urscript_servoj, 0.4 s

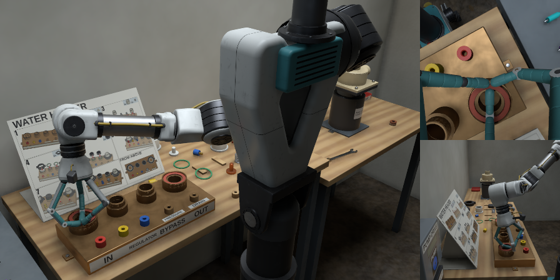R joints 45 -9 -68 76 55 -98 41, 423 235 57, -25 14 -96, 83 54 -14, 6, tips 0 -8 166, 8 3 167, -11 6 168. Torso joints 500. Base. Camera -439 560 787, 67 -58 -47, -65 -76 1
servoj([0.7830, -0.1585, -1.1791, 1.3267, 0.9560, -1.7140, 0.7187])
rq_move(246)
set_thumb([0.000, -0.008, 0.166])
set_index([0.008, 0.003, 0.167])
set_middle([-0.011, 0.006, 0.168])
set_torso([0.500])
set_base([0.000, 0.000, 0.0000])

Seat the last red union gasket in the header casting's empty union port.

servoj([0.8024, -0.1514, -1.2105, 1.3874, 0.9034, -1.7459, 0.7580])
rq_move(223)
set_thumb([0.000, -0.018, 0.167])
set_index([0.017, 0.009, 0.167])
set_middle([-0.018, 0.010, 0.168])
set_base([0.000, 0.000, 0.0001])
